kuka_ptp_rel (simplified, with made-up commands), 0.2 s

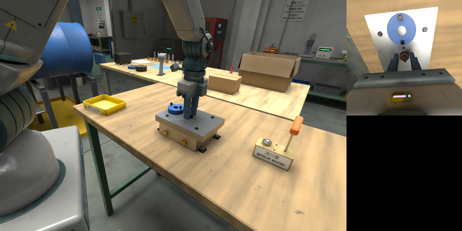R joints 15 30 32 110 -21 46 -84, 524 78 85, 0 0 -100, 93 37 0, 31. Torso joints 512. Base. Camera 215 -352 342, 43 78 -46, 88 -47 4

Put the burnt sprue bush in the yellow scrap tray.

PTP_REL {A1 0.01, A2 0.06, A3 -0.01, A4 -0.07, A5 -0.01, A6 0.04, A7 -0.03}
GRIP(0.4)
